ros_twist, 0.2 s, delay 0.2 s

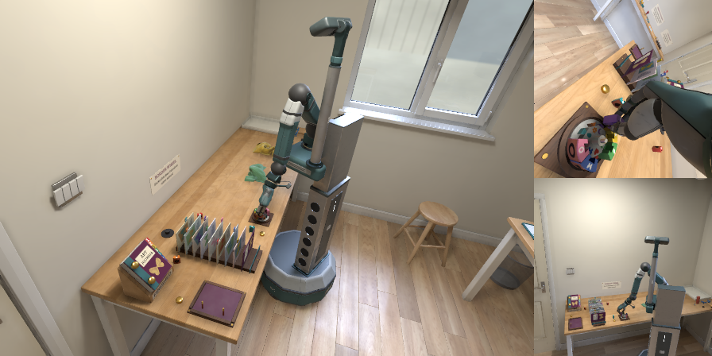R 32 461 70, 24 9 -97, -39 92 -2, 9, tips 15 33 125, 21 56 125, 4 56 125. Base. Camera -641 1326 967, 51 -67 -53, -76 -65 9

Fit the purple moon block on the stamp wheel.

twist: {linear: {x: 0.002, y: -0.003, z: -0.019}, angular: {x: 0.00, y: 0.00, z: 0.00}}
gripper: {position: 0.000}
thumb: {thumb_x: 0.000, thumb_y: 0.000, thumb_z: 0.000}
index: {index_x: 0.000, index_y: 0.000, index_z: 0.000}
middle: {middle_x: 0.000, middle_y: 0.000, middle_z: 0.000}
cmd_vel: {linear: {x: 0.000, y: 0.000}, angular: {z: 0.00}}
